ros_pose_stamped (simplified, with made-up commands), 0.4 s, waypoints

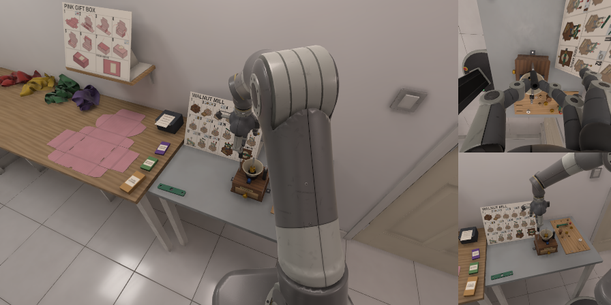R 634 66 258, 4 -2 -100, 90 -43 4, 12, tips 0 -19 176, 30 94 177, 0 17 178, -30 95 177. Base. Camera 19 152 900, 67 -4 -74, -6 -100 0
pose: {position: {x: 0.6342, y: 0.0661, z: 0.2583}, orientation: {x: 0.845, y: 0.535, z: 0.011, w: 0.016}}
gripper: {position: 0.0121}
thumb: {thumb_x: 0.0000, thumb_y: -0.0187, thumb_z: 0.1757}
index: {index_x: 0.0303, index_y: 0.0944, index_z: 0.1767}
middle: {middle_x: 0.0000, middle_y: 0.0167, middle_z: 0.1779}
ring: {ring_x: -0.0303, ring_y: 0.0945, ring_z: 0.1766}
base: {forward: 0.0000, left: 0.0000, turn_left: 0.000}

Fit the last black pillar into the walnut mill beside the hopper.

pose: {position: {x: 0.6321, y: 0.0655, z: 0.2102}, orientation: {x: 0.844, y: 0.535, z: 0.019, w: 0.027}}
gripper: {position: 0.0000}
thumb: {thumb_x: 0.0000, thumb_y: -0.0095, thumb_z: 0.1725}
middle: {middle_x: 0.0000, middle_y: 0.0020, middle_z: 0.1723}
ring: {ring_x: -0.0303, ring_y: 0.0944, ring_z: 0.1767}
base: {forward: 0.0001, left: 0.0000, turn_left: 0.000}
